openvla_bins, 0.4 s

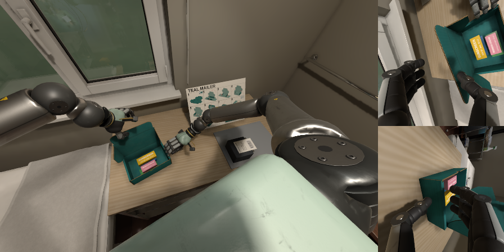R -106 147 769, -72 68 15, -46 -29 -84, 37, tips 0 -28 145, 23 26 147, 0 26 147, -23 26 147. L -284 -7 608, 0 11 99, -1 99 -11, 66, tips 0 43 145, 23 -41 147, 0 -41 146, -23 -41 147. Base. Head -30 52. Camera 777, 0 -61 -79

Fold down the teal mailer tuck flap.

127 128 128 128 128 128 75 128 128 128 128 128 128 128 128 128 128 128 128 128 128 128 128 128 128 135 128 128 128 128 128 128 128 128 128 128 128 128 128 128 128 128 128
